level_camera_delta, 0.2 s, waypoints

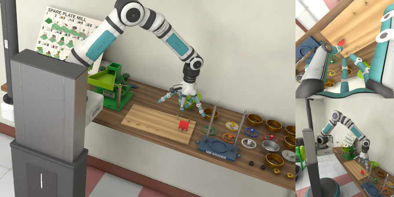R 303 976 1508, -1 100 1, 31 0 95, 27, tips 0 -22 147, 113 -37 129, 13 17 147, -13 17 147, -107 -34 135. Base. Camera 1119, 7 53 84, 99 -13 0

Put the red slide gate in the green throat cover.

R515505494500500500501i500501500m500500500r500500500l496499496 B500500500
